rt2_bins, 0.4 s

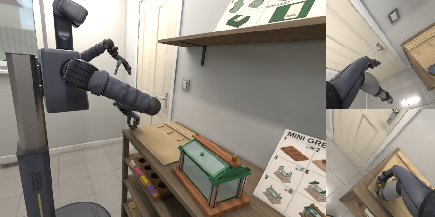R 443 54 26, 0 -1 -100, 99 17 0, 7, tips 15 35 124, 24 57 125, 6 58 125, -10 40 62, -21 39 56. L 456 259 388, 0 0 -100, -100 0 0, 96, tips 15 12 123, 21 -106 124, 4 -106 125, -13 -107 122, -28 -104 102. Base. Camera -79 -930 484, 60 75 -26, 79 -61 8

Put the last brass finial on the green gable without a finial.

0 129 126 131 128 128 128 255 128 128 128 128 128 128 128 128 128 128 129 125 128 128 125 128 128 128 128 128 128 0 128 128 128 128 128 128 128 128 128 128 128 128 128 128 128 128 128 128
